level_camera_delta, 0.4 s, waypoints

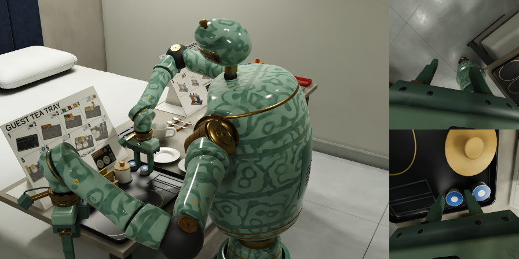R -177 872 1480, -1 100 1, -84 -1 54, 45. L -273 706 858, 0 100 0, -7 0 100, 70. Base. Camera 903, 0 44 90, 100 0 0

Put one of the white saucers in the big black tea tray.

R511460502496491493500 L500500500 B500500500
